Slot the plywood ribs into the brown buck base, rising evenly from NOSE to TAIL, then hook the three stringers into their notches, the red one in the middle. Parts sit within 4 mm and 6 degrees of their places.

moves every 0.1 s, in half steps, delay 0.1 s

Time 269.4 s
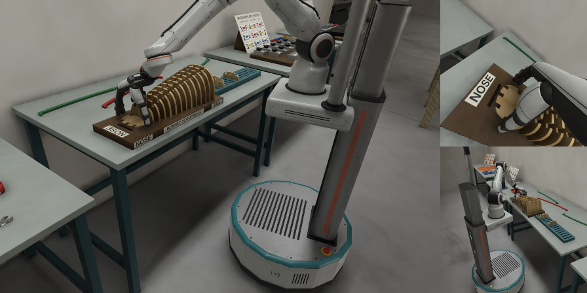C530 R423631519500600503418499558128t521492677i533641678m509642678r486557594l470555585e531505531

Rt500505500i500496500m500495500
Rt500505500i500496500m500495500
Rt500505500i500496500m500495500
Rt500505500i500496500m500495500
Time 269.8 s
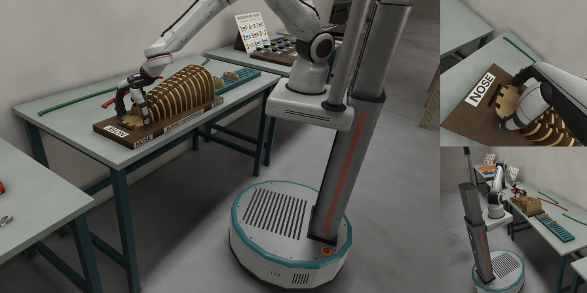C530 R423631519500600503418499558115t522499677i533635678m509635678r486557594l470555585e531505531

Rt500505500i500496500m500495500
Rt500505500i500496500m500495500
Rt500505500i500496500m500495500
Rt500505500i500496500m500495500
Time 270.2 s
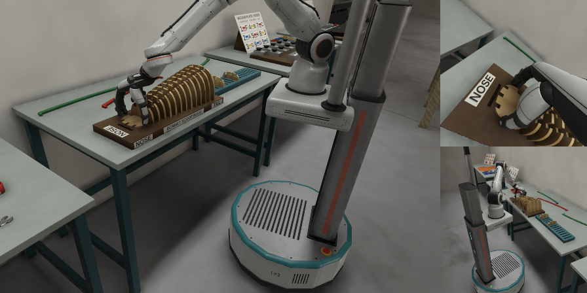C530 R423631519500600503418499558104t522504677i533631678m509630678r486557594l470555585e531505531

Rt500505500i500496500m500495500
Rt500504500i500496500m500495500
Rt500504500i500496500m500495500
Rt500504500i500496500m500495500
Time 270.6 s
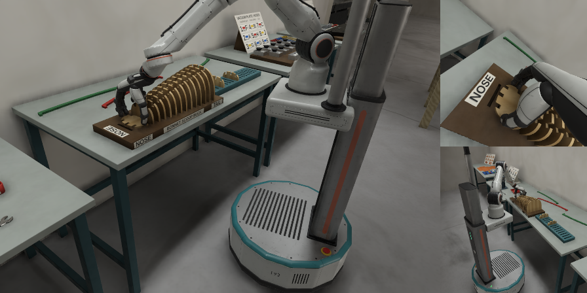C530 R423631519500600503418499558092t522510677i533625678m509623678r486557594l470555585e531505531

Rt500504500i500496500m500495500
Rt500504500i501496500m500495500
Rt500504500i501496500m500495500
Rt500504500i500495500m500495500
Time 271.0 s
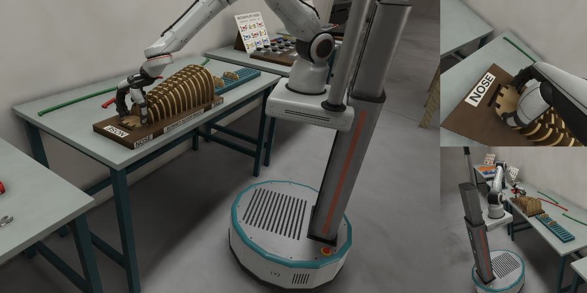C530 R423631519500600503418499558084t522514677i534621678m509617678r486557594l470555585e531505531

Rt500504500i500495500m500495500
Rt500504500i500495500m500495500
Rt500504500i500495500m500495500
Rt500505500i500495500m500495500
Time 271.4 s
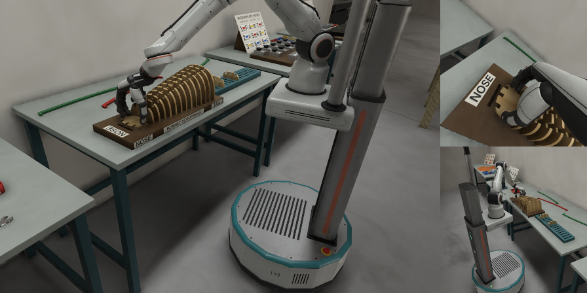C530 R423631519500600503418499557075t521517677i534615678m509611678r486557594l470555585e531505531

Ri500495500m500495500
Rt500505500i500495500m500495500
Rt500505500i500495500m500495500
Rt500505500i500495500m500495500
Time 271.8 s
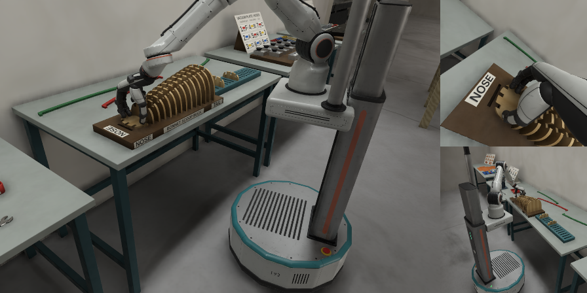C530 R423631519501600502418499557065t521520677i534608678m508605678r486557594l470555585e531505531

Rt500505500i500494500m500495500
Rt500505500i500494500m500495500
Rt500506500i500494500m500495500
Rt500506500i500494500m500495500
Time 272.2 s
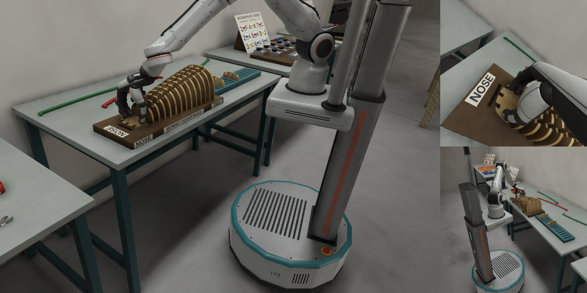C530 R423631519501600502418499557055t521523677i534601678m508598678r486557594l470555585e531505531

Rt500506500i500494500m500495500
Rt500506500i500494500m501495500
Rt500507500i500494500m501495500
Rt500507500i500494500m500495500
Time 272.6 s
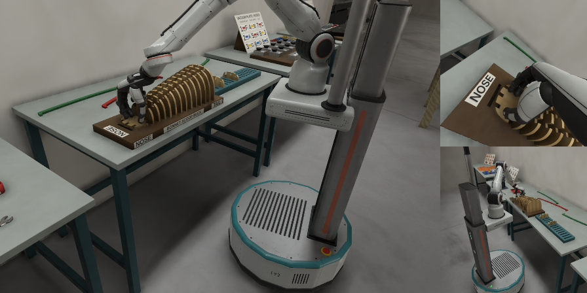C530 R423631519501600502418499557043t521528677i534594678m509592678r486557594l470555585e531505531

Rt500507500i500494500m500495500
Rt500508500i500494500m500495500
Rt500508500i500494500m500495500
Rt501508500i500494500m500495500
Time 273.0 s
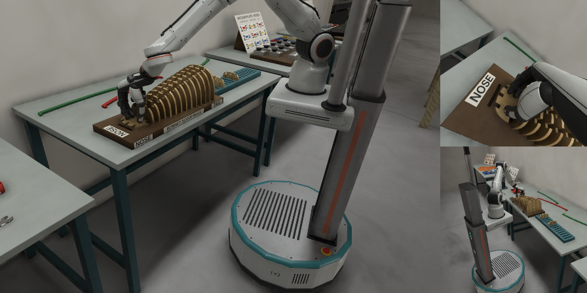C530 R423631519501600502418499557030t521535677i534586678m509586678r486557594l470555585e531505531

Rt501509499i500494500m500495500
Rt500509499i500494500m500495500
Rt500508500i500494500m500495500
Rt500506500i500493500m500494500
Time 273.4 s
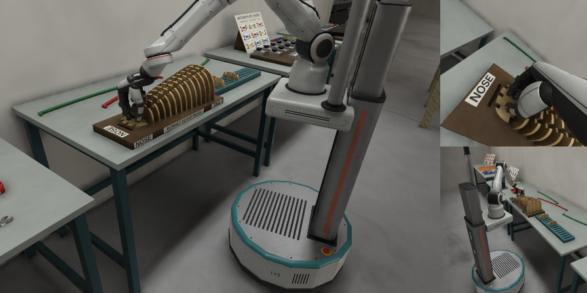C530 R423631519500600502418499557013t521544677i534578679m509579678r486557594l470555585e531505531

Rt500507500m500495500
Rt500508499
Rt500508499
Rt500507500
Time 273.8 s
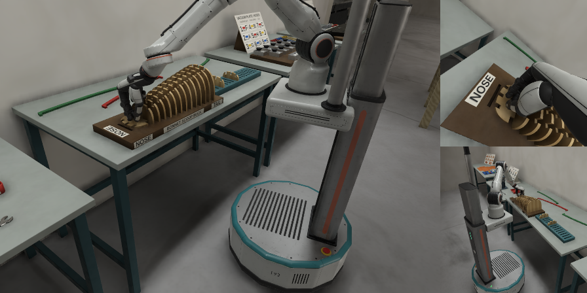C530 R423631519500600502418499557001t521551677i534573679m509574678r486557594l470555585e531505531

R504502502t500506500
Rt500506500
Rt500505498i499499499m500498499r500500499l501500499
Rt501506498i499498499m500497499r500500497l501500498
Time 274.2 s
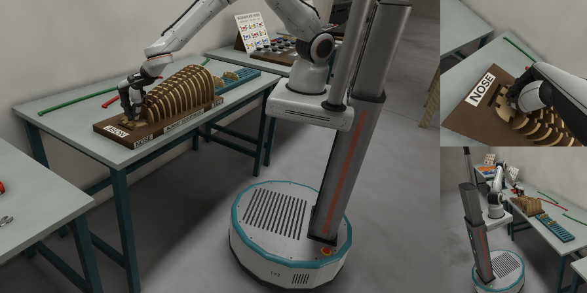C530 R423631519500600502418499557000t521556677i534573679m509574678r486557594l470555585e531505531

Rt501509497i499496498m499496498r500500496l501500496
Rt501514496i499494498m499494497r500500496
Rr500500496l501501496
Rt501512496r500500496l501501496
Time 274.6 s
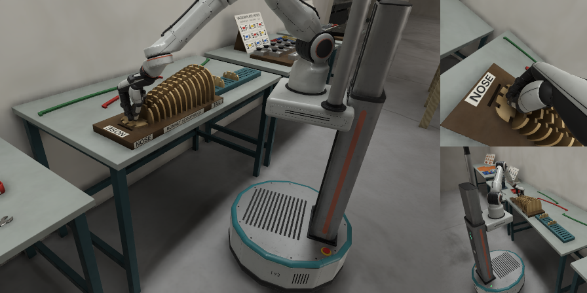C530 R423631519500600503418499558000t521559676i534572678m509572677r486557590l470556581e531505531

Rt501509497i498496498m500496498r500501496
Rt501508497r500501496l500501497
Rt501506498i499497499m500497499r500501496l500501497
Rt500500499i501500500m499500500r500501496l500501497
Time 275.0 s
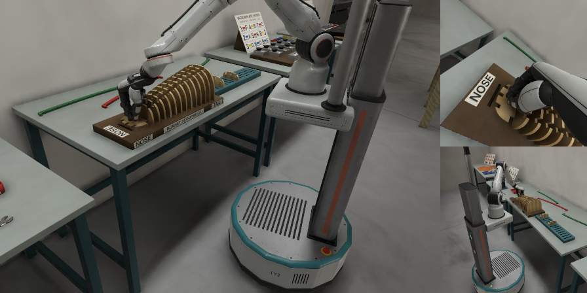C530 R423631519500600503418499557000t521559676i533572678m509572677r486558585l470557577e531505531

R502502500502500500500t500501499r500502498l500501498
R500502498506500498500t501505498i499498499m500498499r499502501l500500501
R500502496508500496500t501511496i498495498m500495497r499501501l500500501
R498504492506500496500t502513496i498494498m500494497r499501499l500500499
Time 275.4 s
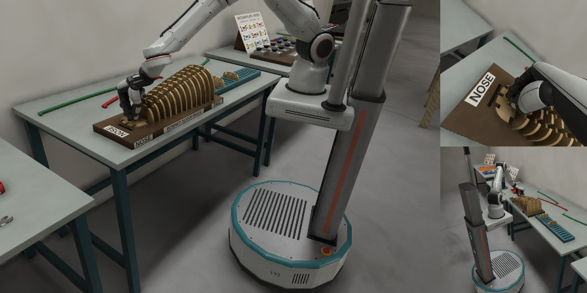C530 R423631519502600506418498557000t521559676i533572678m509572677r486559583l469558576e530507530

R495504490t501510497i499492498m500494498r500501497
R495504488t501504499i500495499m500496499r500501498
R493504484m500497499r500500501l501500501
R491504482i499500499m500499499r500499503l501499503
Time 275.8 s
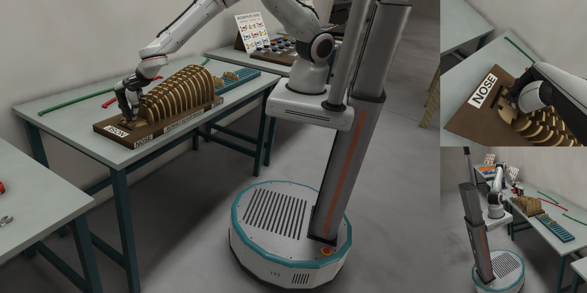C530 R421631517503600507418498558000t521558676i534570678m509571678r486560582l469558574e529509529

R489506481t501506498
R487506477t502508498i498499499m500498498l501500501
R484506473498500502500t502509498i499497499m499496498r500500499
R484504471r500501498l501501498
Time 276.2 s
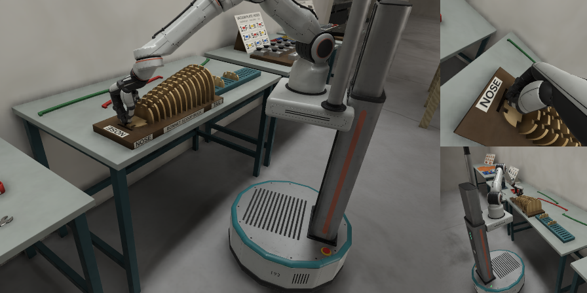C530 R418632512503600507418499557000t521559676i533572678m509572677r486559584l469558576e528512527

R482506469t502509497i499495498r500501497l500501498
R482504471t502510496m500495497l500501498
R482500473r500501498l500501498
R485500475498498502500t502511496i498495498m500495497r500501498
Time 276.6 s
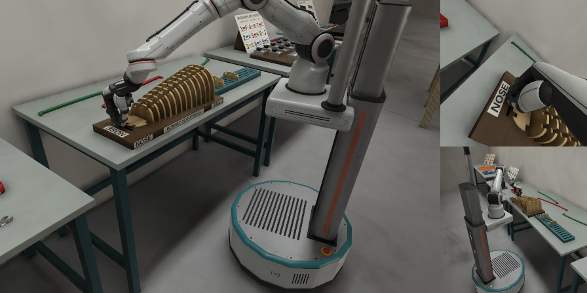C530 R414633506503600506418499558000t521560676i534572678m509572677r486560582l469559574e525517524

R487502479
R489502483498500502500
R493502486t501504499i499497499m500497499r499501497l500501497
R495502490t501500500i500499500m500499500r499501499l500500499
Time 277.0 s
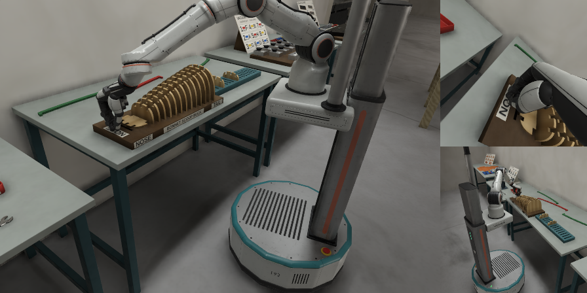C530 R411634501502600506418499557000t521560676i533572678m509572677r486561580l469559573e524522522

R493502490t501502499r500499502l501499502
Rt501508497i499496498m499496498r500498504l501498504
Rt502512496i499494497m499494497r500499502l501499502
Rr500501499l501500500
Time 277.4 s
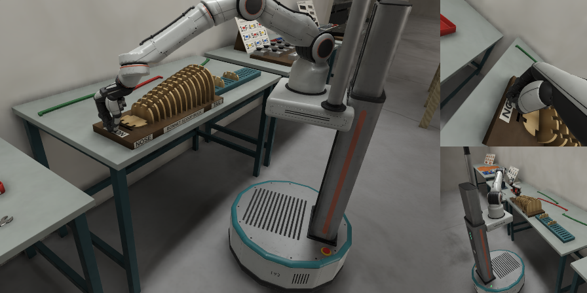C530 R409634499502600505418499557000t521559676i533572678m509572677r486560582l469558574e523524521

Rl500501498
R502496502t502510497i498496499m500496498r500501498
R502484502t500494502i501510503m501511502r500499501l501500501
R502470502500500502500t500463506i504540506m501540506r500499503l501499504
R502454502t498437503i502560503m502567502r500498507l502496508
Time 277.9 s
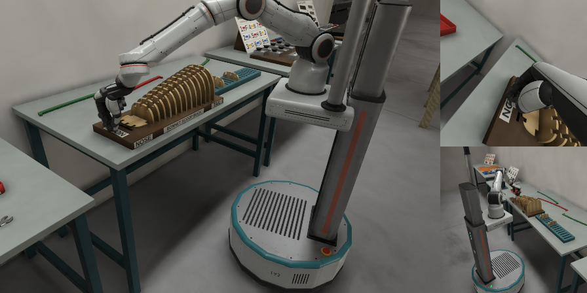C530 R409633499502600505418499557000t521560676i534573678m509574677r486561580l469559573e523524521

R504444502t501442499i501552499m499554499l501497509
R502444502t501461495i496531496r500496506
R502454500i497517496m499513497r500497505l500501504
R502474500r500498504l500500502
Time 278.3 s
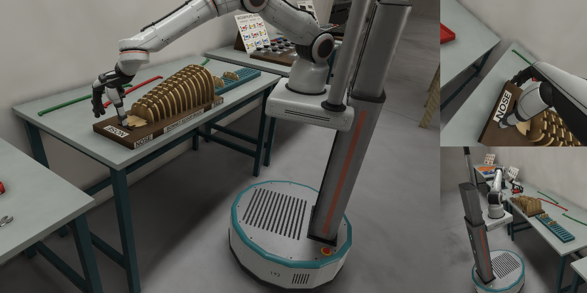C530 R409621499501600505418498557125t522492677i535638680m509639679r486557589l470555583e526518522

Rm500505499
Rr500501502
hold
hold
B501504500
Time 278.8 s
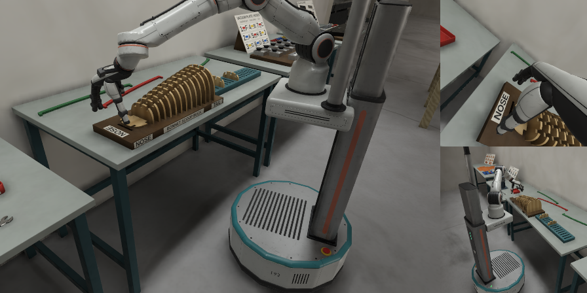C530 R409619499502600505418498557136t522488676i533645678m509645678r486556593l469555584e526517522

B502513500
R502498500 B503523500
B503532500
B504540500
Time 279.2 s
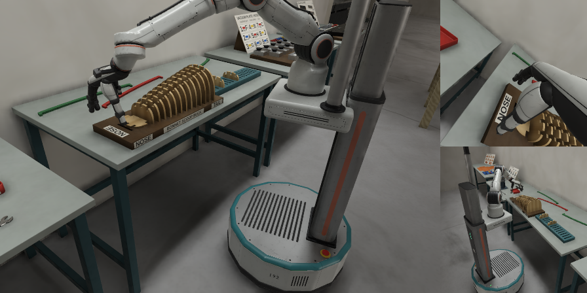C530 R407619495501600505418498557136t522488676i533645678m509645678r486557593l469555584e523517517

B506548500
B507554501
B507560501
B507563500
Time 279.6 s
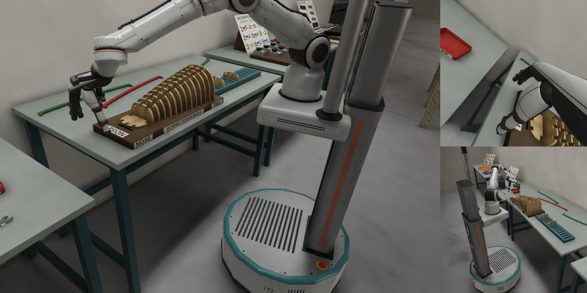C530 R396619473501600505418498557136t522488676i533645678m509645678r486557593l469555584e511517493

B508566500
B508566501
B508566501
B508563500
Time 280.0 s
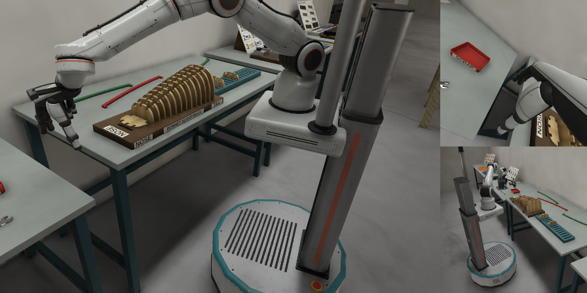C530 R384619450501600505418498557136t522488676i533645678m509645678r486557593l469555584e500517473

B507560500
B507557501
B506551501
B505543500
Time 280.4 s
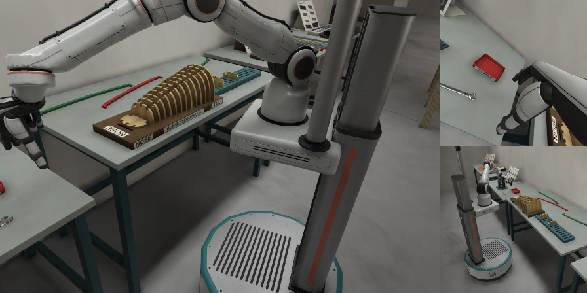C530 R370619422502600506418498557136t522488676i533645678m509645678r486557593l469555584e485517444

B504534500
B503526500
B502516500
B501507500
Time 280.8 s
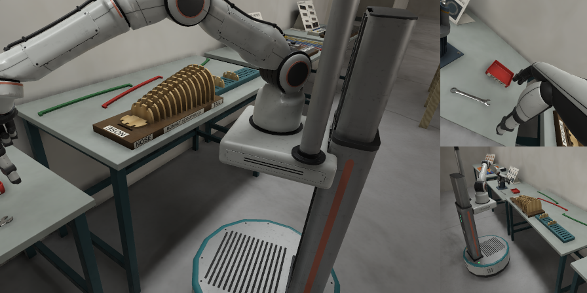C530 R364619411502600506418498557136t522488676i533645678m509645678r486557593l469555584e480517435

hold
hold
hold
hold
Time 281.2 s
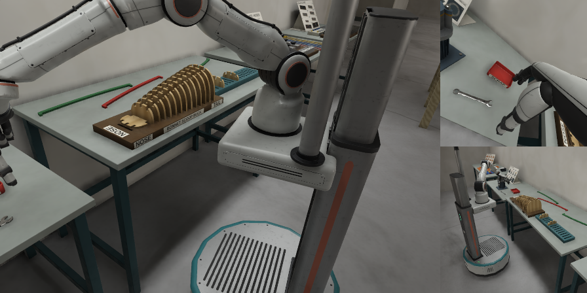C530 R363619410502600505418498557136t522488676i533645678m509645678r486557593l469555584e480517433

R507496510500506500500
R513496519500514500500
R520496527498522500500
R522496533498528500500
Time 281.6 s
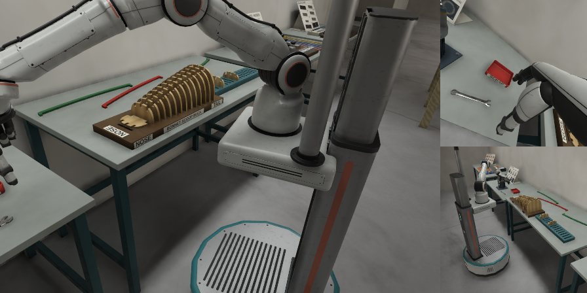C530 R364619412502600505422498563136t522488676i533645678m509645678r486557593l469555584e480516434

R524494539500530500500
R528494542500534500500
R531496546500538502500
R531496546500538502500
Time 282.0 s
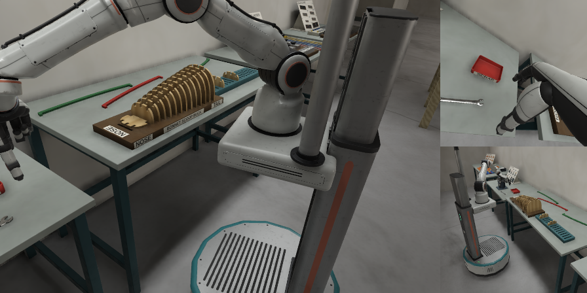C530 R369618419502600503437499578136t522488676i533645678m509645678r486557593l469555584e480515435

R531494544500536500500
R533494546500536500500
R533496546500538500500
R533496546500538500500
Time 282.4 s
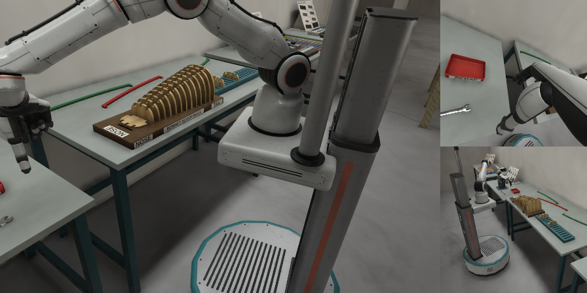C530 R375618429501600502461498592136t522488676i533645678m509645678r486557593l469555584e480514437

R533496546500536500500
R533496546500536500500
R533496548500538500500
R533498548500538500500
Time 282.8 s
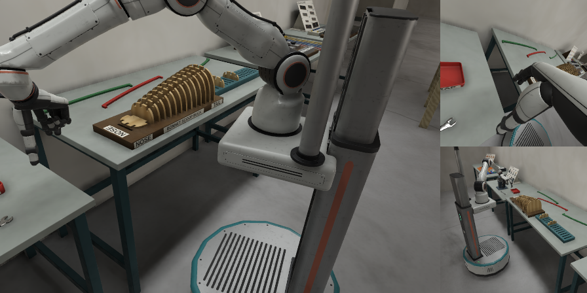C530 R381617439500600501489499599136t522488676i533645678m509645678r486557593l469555584e480513440

R533498548500536500500
R531498548500536500500
R531496548500536500500
R533498548500536500500
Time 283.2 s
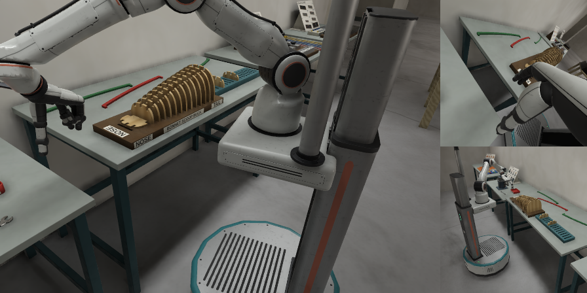C530 R389617451499600501521500598136t522488676i533645678m509645678r486557593l469555584e479512445

R533498546500536500500
R531498546500536500500
R529498546500536498500
R529498548498538498500
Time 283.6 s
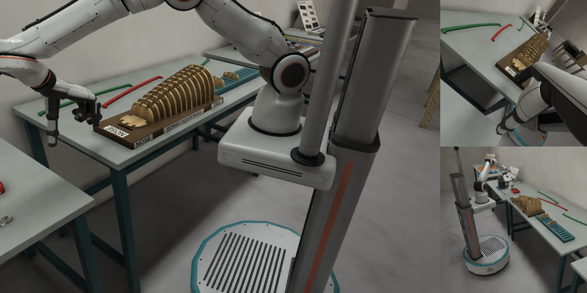C530 R394617460498600501544500590136t522488676i533645678m509645678r486557593l469555584e478511449

R529496548498538500500
R531496548500536500500
R529496544500536498500
R527496545500536498500
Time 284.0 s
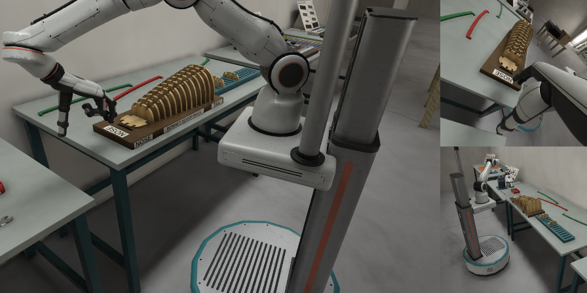C530 R400616470498600500568501573136t522488676i533645678m509645678r486557593l469555584e477511456

R527496547500536500500
R527496545498536500500
R525494547498536500500
R525494545500536498500
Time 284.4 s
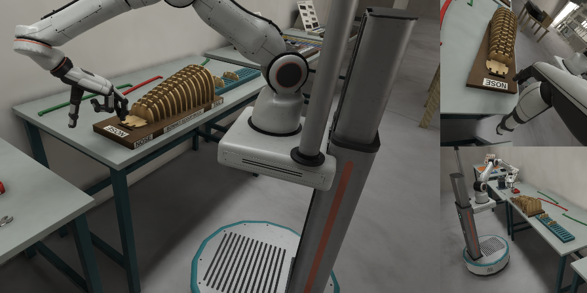C530 R405616480498600500586501551136t522488676i533645678m509645678r486557593l469555584e476511463

R525494547500538498500
R525494545500536500500
R525494545500536500500
R524494543498536500500
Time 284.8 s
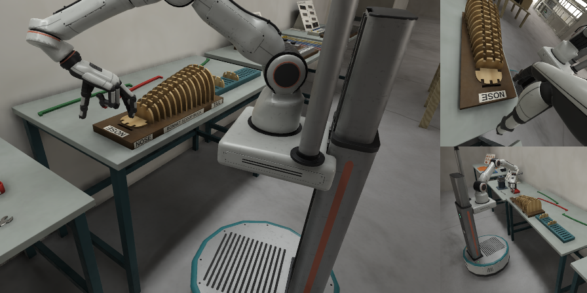C530 R410615490499600501597501525136t522488676i533645678m509645678r486557593l469555584e476512471

R523494545500536500500
R523494547500536500500
R523496545498536500500
R523496545498536500500
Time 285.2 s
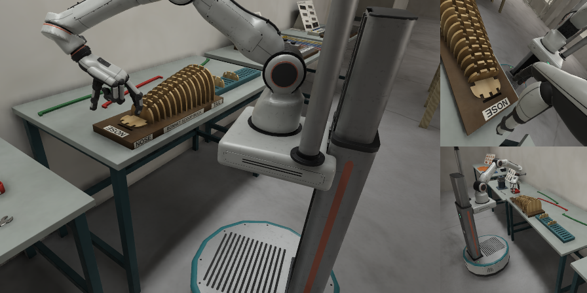C530 R414614499499600501600501497136t522488676i533645678m509645678r486557593l469555584e477512479

R523494545500536500500
R523494545500536500500
R523494545498536500500
R522498541498534500500
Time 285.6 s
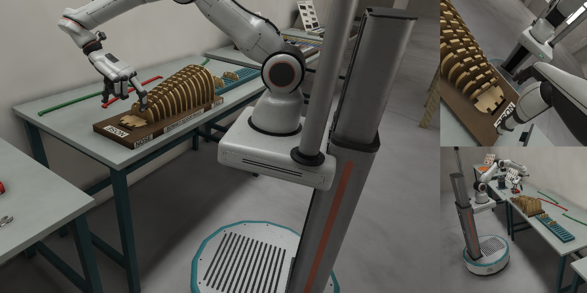C530 R419613509499600501595501469136t522488676i533645678m509645678r486557593l469555584e479512487

R520508535500528500500
R516520529500522500500
R511538521500516500500
R509548514500512500500
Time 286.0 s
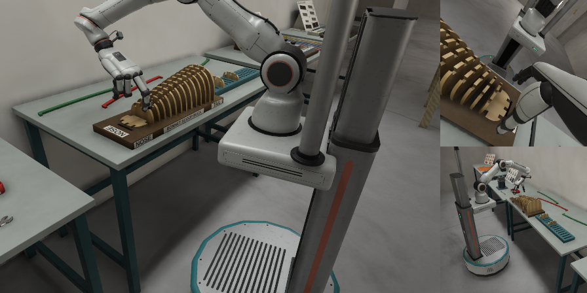C530 R422616518500600500585500447136t522488676i533645678m509645678r486557593l469555584e480514495

R506546506
R502534502
R502518500
hold
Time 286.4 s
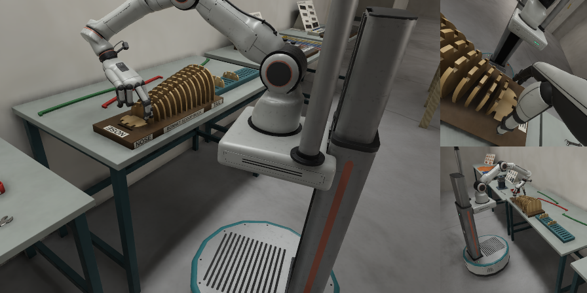C530 R423625519501600500582500443136t522488676i533645678m509645678r486557593l469555584e479517497

R502498500
hold
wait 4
R502498498
hold
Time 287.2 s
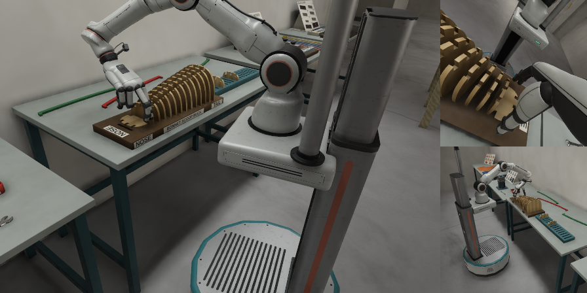C530 R423626519500600500583500444136t522488676i533645678m509645678r486557593l469555584e479517497

hold
hold
R500502500
R500506498
R500508496498500498500
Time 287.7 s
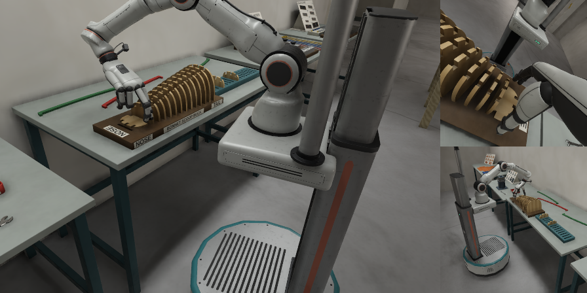C530 R423626519500600500583500444136t522488676i533645678m509645678r486557593l469555584e479517497

R498508496
R498510498
R500510498498500500500
R502508500
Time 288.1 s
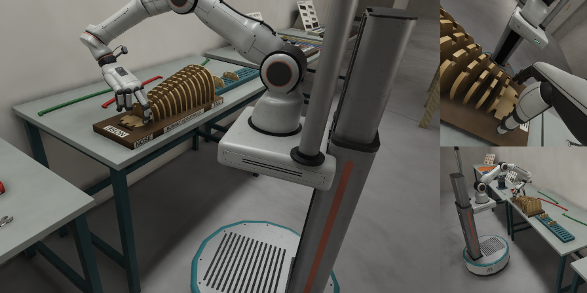C530 R422628518501600499583499444136t522488676i533645678m509645678r486557593l469555584e477520497

R502508500500502500500
R502510500
R502510500500500500500
R502510500
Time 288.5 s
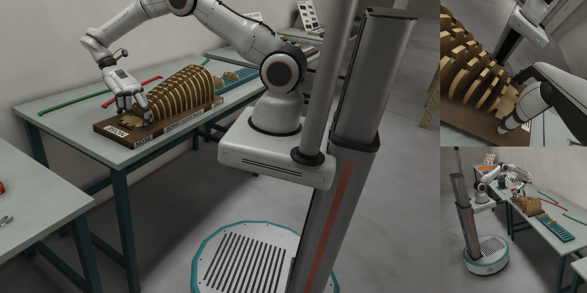C530 R422631518502600499582498443136t522488676i533645678m509645678r486557593l469555584e476521497

R500508500
R500506500
R502506500
R504506500
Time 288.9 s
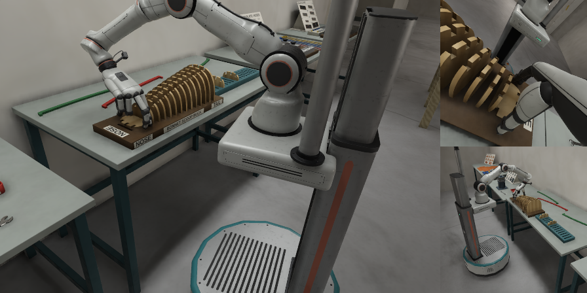C530 R422633518502600499582498443136t522488676i533645678m509645678r486557593l469555584e476523498

R502504500
R502502500
R502498500
hold
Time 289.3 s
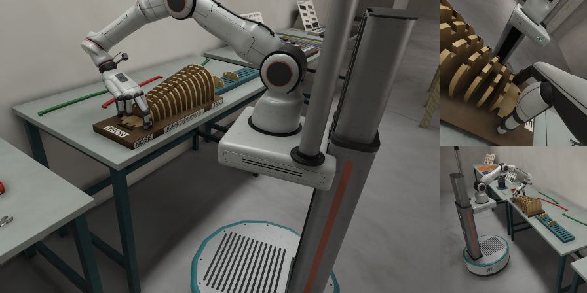C530 R422634518502600499582498443136t522488676i533645678m509645678r486557593l469555584e476523498

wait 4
Rt500501500
R502500500t500505500i500495500m500495500
hold
R502502500t500505500i500496500m500495500
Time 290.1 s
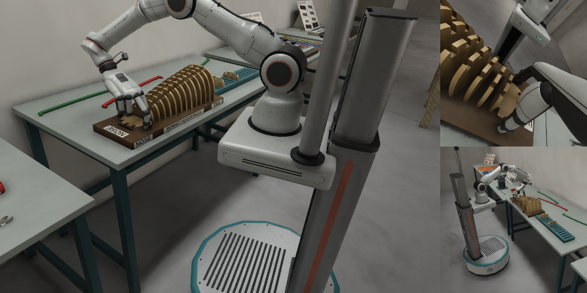C530 R422634518502600498582498443130t522491677i533641678m509644678r486557593l469555584e476523498

Rt500506500i500496500m500495500
Rt500506500i500496500m500494500
Rt500507500
Rt500507501i500496500m500494501
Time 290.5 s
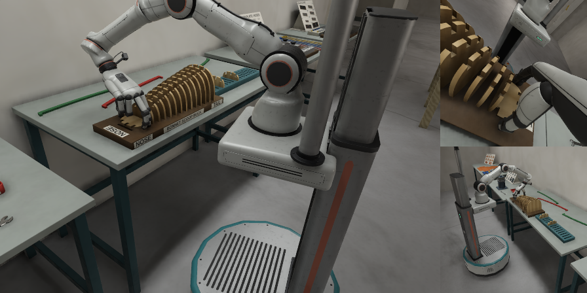C530 R422634518502600498582498443120t522496676i533636678m509639677r486557593l469555584e476523498

Rt500508501i500496500m500494501
Ri500496500
R502502500t500501500i500501500m500495500
Rm500495500
